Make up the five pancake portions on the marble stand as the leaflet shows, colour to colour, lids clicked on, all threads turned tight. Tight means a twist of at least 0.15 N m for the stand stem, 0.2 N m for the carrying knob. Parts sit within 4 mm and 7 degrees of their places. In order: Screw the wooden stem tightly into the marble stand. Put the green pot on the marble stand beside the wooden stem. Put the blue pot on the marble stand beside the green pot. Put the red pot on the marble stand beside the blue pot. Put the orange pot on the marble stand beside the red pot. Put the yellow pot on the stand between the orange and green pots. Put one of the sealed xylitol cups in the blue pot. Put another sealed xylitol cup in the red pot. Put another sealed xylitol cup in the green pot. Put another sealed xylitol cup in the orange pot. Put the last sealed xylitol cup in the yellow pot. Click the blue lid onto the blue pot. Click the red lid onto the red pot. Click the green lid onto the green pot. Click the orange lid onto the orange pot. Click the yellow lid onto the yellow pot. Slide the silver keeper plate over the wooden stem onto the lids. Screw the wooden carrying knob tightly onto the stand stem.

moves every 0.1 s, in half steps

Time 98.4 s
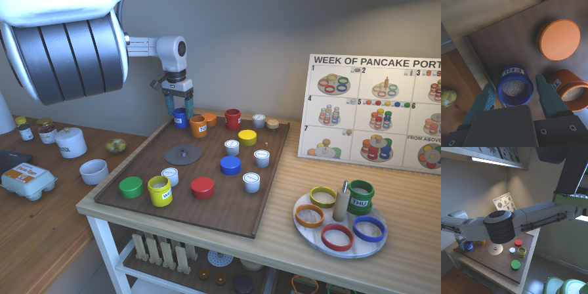C533 R461622494500600500587500452064e422542424

hold
hold
hold
hold
R500494500500500500493
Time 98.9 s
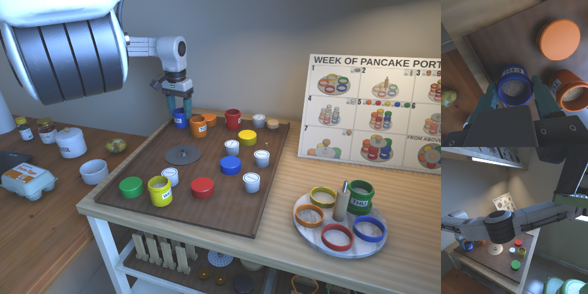C533 R461622494500600500587500452056e422542424

R500488500500500500504
R503470495
R509446489e484466500
R521428477500498500500e479452499
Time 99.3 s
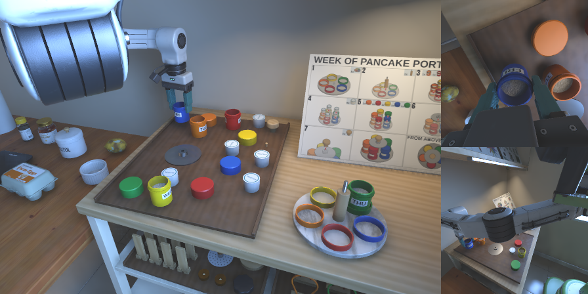C533 R462614492500600501588500452056e419538424

R536422459e475462494
R547424445498498499500e472482488
R552426438498496499500e478496489
R558434435e486502492
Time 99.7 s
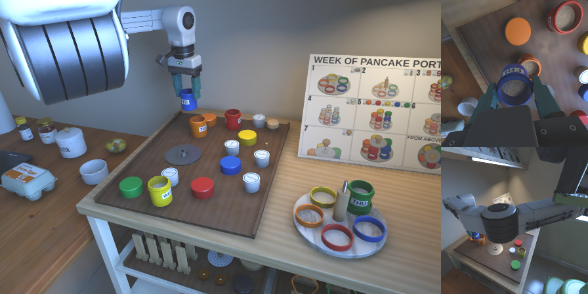C533 R472598481500600500589500454056e414533422

R563446431500496500500e497500498
R566462425500496500500e505496503
R569478420498496499500e510496506
R570492419497496501500
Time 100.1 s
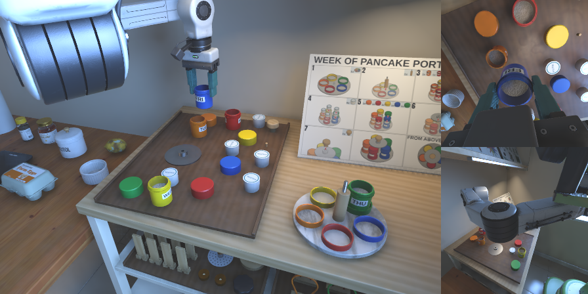C533 R484592467500600501590500456056e414532422

R572498420497496501500
R572500420498496499500
R572500420500496500500e533502515
R570500419500496500500
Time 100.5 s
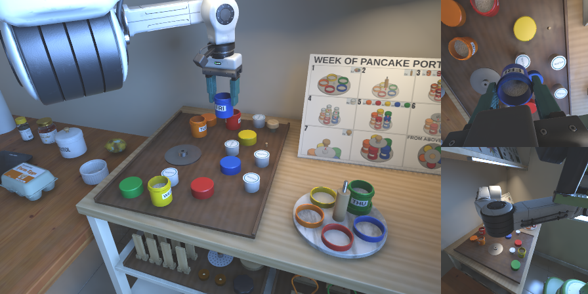C533 R499592450500600500591500459056e420534425

R572498420500496500500
R572498420498496499500
R572500420498496499500e561506518
R570500419500496500500e569502518
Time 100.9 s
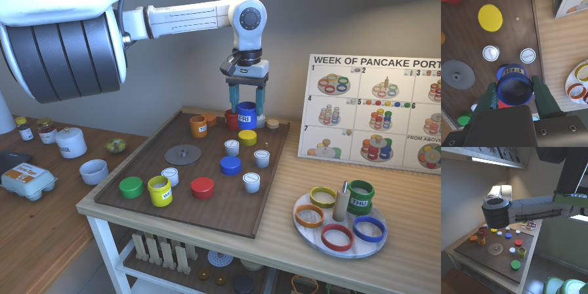C533 R516592430500600500593500462056e432535429

R570498419500496500500e574502517
R570498419498496499500e576508513
R570500419498496499500e583506510
R571500421500496500500
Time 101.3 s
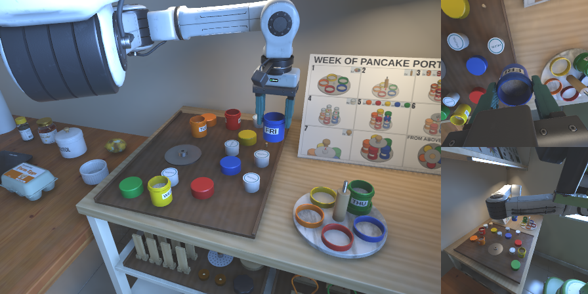C533 R531592413500600500594500465056e449536432

R572500420500496500500
R570498419500496500500
R570498419500496500500
R570500419501496498500e597500486
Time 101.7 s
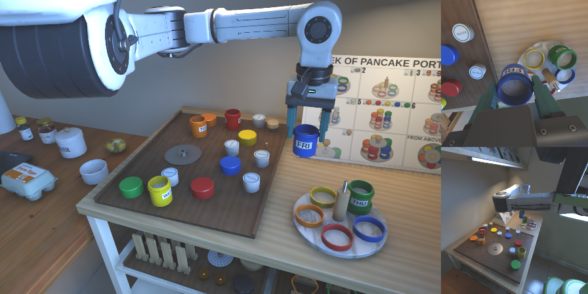C533 R544591398499600500595501468056e469538431

R570500419499496497500e596498481
R571498421498496499500e597498474
R571498421500496500500
R569500420500496500500
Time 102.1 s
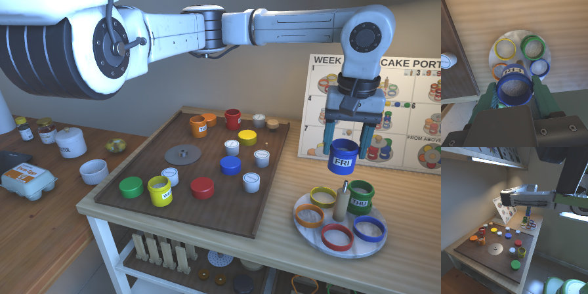C533 R560591381500600500596500471056e491537426

R565504423500496500500
R558516435499496497500
R544532450e554514465
R529544468500498500500e531520476
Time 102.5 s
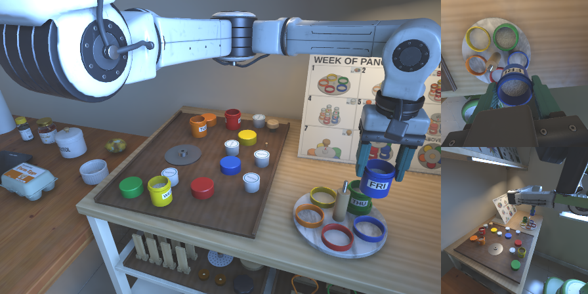C533 R572596366500600500596500473056e506540418

R515550483e514524485
R504542493e501522494
R500526500
R500512500
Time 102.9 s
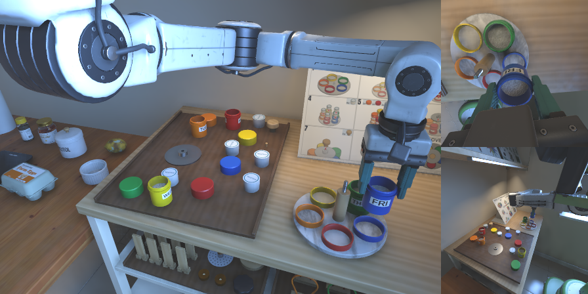C533 R574604365500600500596500474056e508544415

hold
hold
hold
R500512500
R500526500
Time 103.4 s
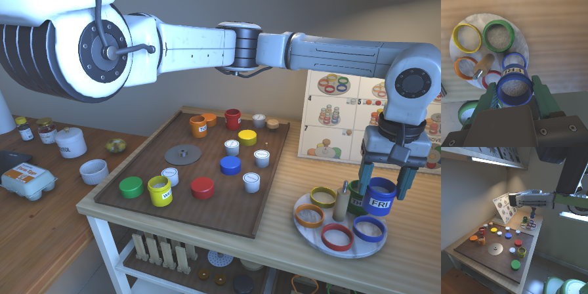C533 R574605365500600500596500474056e508545415

R500540500
R500548500
R500546500
R500538500e498514496
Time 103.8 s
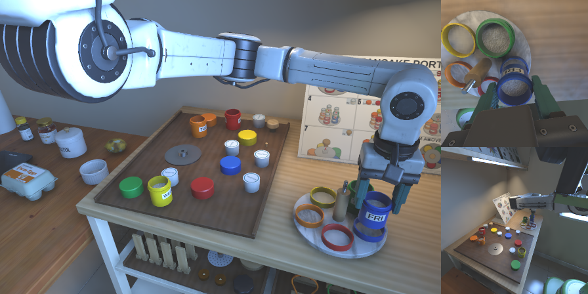C533 R574615365500600500596500474056e507550414

R500528500
R500520500
R500520500
R500518500
